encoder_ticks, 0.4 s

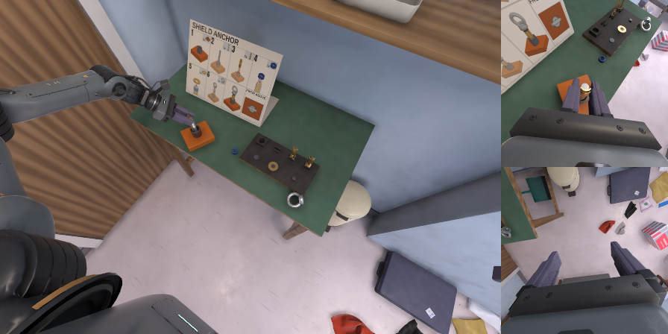R joints -26 130 18 106 -65 30 -53, 448 -437 333, 1 1 -100, 1 -100 -1, 94. L joints 83 80 -113 78 -29 43 -135, 491 493 135, 38 -63 -68, -85 -52 0, 21. Torso joints 560. Base. Head 33 66. Camera 210 33 770, 34 22 -91, 54 -84 0
1755,3523,2254,3251,1304,2391,1447,94,2994,2958,759,2938,1721,2538,515,21,560,0,0,2048,2424,2797

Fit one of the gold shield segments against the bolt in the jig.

1755,3523,2254,3250,1305,2391,1447,94,2976,2952,758,2933,1746,2536,518,16,560,0,0,2048,2424,2797
